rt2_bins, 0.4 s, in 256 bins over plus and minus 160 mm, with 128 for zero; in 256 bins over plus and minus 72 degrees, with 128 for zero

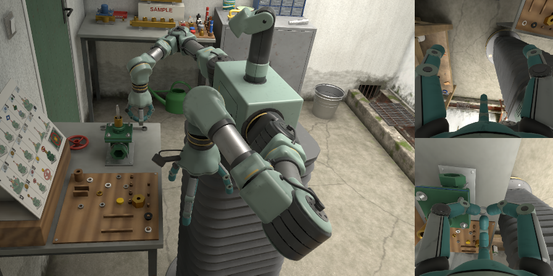R 306 -386 132, 0 0 -100, -82 58 0, 14, tips 0 -16 132, 13 7 132, -12 7 132. L 278 298 366, 0 0 -100, 50 -87 0, 142, tips 0 82 147, 71 -41 147, -71 -41 147. Base. Camera 487 890 967, -29 -77 -57, -95 29 9

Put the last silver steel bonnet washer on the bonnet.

0 155 121 120 128 128 140 255 128 128 128 128 128 128 128 128 128 128 128 128 128 128 128 0 128 128 128 128 128 128 128 128 128 128 128 128
